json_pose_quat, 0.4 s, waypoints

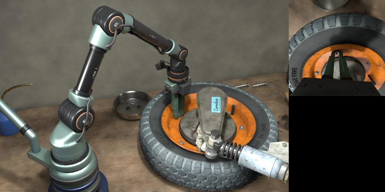R 400 -98 95, 0 0 -100, 95 -31 0, 12. Camera -546 -686 971, 64 49 -58, 58 -82 -6
{"arm": {"position": [0.400, -0.098, 0.095], "rotation": [0.001, -0.810, -0.586, 0.000], "gripper": 0.012}}

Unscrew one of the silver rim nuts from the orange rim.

{"arm": {"position": [0.401, -0.098, 0.096], "rotation": [0.000, -0.560, -0.829, 0.000], "gripper": 0.007}}
